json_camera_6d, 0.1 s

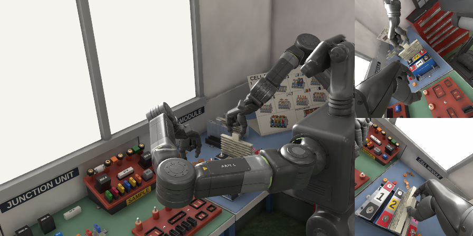R 226 61 1442, 6 91 40, -70 -25 67, 16, tips 15 26 124, 15 68 125, 7 45 63, -10 43 56, -22 42 51. L 48 138 1312, 8 91 42, -71 35 -61, 24, tips 15 -19 124, 15 -74 126, 6 -43 74, -10 -40 66, -22 -39 59. Base. Camera 1724, -8 -91 -41
{"right": {"position": [0.226, 0.061, 1.442], "rotation": [-0.708, 0.327, -0.626, -0.703, -0.246, 0.667], "gripper": 0.016, "thumb": [0.015, 0.026, 0.124], "index": [0.015, 0.068, 0.125], "middle": [0.007, 0.045, 0.063], "ring": [-0.010, 0.043, 0.056], "little": [-0.022, 0.042, 0.051]}, "left": {"position": [0.048, 0.138, 1.312], "rotation": [0.698, 0.244, -0.673, -0.711, 0.347, -0.612], "gripper": 0.024, "thumb": [0.015, -0.019, 0.124], "index": [0.015, -0.074, 0.126], "middle": [0.006, -0.043, 0.074], "ring": [-0.010, -0.040, 0.066], "little": [-0.022, -0.039, 0.059]}, "base": [0.000, 0.000, 0.000]}

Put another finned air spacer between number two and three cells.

{"right": {"position": [0.226, 0.067, 1.444], "rotation": [-0.708, 0.327, -0.626, -0.703, -0.246, 0.667], "gripper": 0.001, "thumb": [0.016, 0.036, 0.122], "index": [0.016, 0.058, 0.123], "middle": [0.007, 0.045, 0.063], "ring": [-0.010, 0.043, 0.056], "little": [-0.021, 0.041, 0.051]}, "left": {"position": [0.048, 0.138, 1.312], "rotation": [0.698, 0.244, -0.673, -0.711, 0.347, -0.612], "gripper": 0.025, "thumb": [0.015, -0.018, 0.125], "index": [0.015, -0.074, 0.126], "middle": [0.006, -0.043, 0.073], "ring": [-0.010, -0.040, 0.066], "little": [-0.021, -0.039, 0.059]}, "base": [0.000, 0.000, 0.000]}
